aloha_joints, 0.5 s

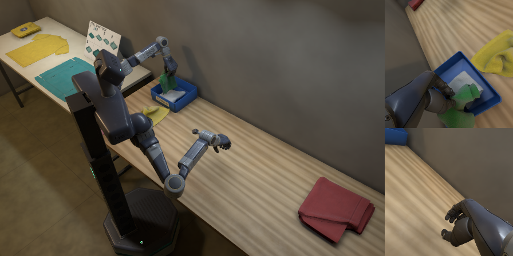R joints 85 72 -89 109 71 -56 3, 466 -308 938, 5 1 -100, 94 34 5, 23, tips 15 28 124, 21 66 125, 4 66 126, -13 66 122, -27 68 110. L joints 49 82 -64 50 83 -100 -76, 549 412 992, -9 35 -93, -24 90 36, 4, tips 14 -33 126, 22 -50 126, 5 -52 126, -13 -48 122, -28 -49 109. Torso joints 574. Base. Camera -253 -1320 2305, 35 63 -69, 84 -53 -6
[0.851, 1.440, -1.116, 0.864, 1.442, -1.753, -1.319, 0.04, 0.014, -0.033, 0.126, 0.022, -0.050, 0.126, 0.005, -0.052, 0.126, -0.013, -0.048, 0.122, -0.028, -0.049, 0.109, 1.486, 1.253, -1.556, 1.897, 1.238, -0.985, 0.047, 0.24, 0.015, 0.028, 0.124, 0.021, 0.066, 0.125, 0.004, 0.066, 0.126, -0.013, 0.066, 0.122, -0.027, 0.068, 0.110, 0.574, 0.000, 0.000, 0.000]

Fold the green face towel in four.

[0.875, 1.427, -1.158, 0.838, 1.393, -1.734, -1.378, 0.00, 0.019, -0.071, 0.108, 0.018, -0.030, 0.116, 0.004, -0.042, 0.121, -0.013, -0.048, 0.122, -0.028, -0.050, 0.109, 1.486, 1.253, -1.557, 1.896, 1.238, -0.984, 0.047, 0.24, 0.015, 0.027, 0.125, 0.021, 0.066, 0.125, 0.004, 0.066, 0.126, -0.013, 0.066, 0.121, -0.027, 0.069, 0.110, 0.574, 0.000, 0.000, 0.000]
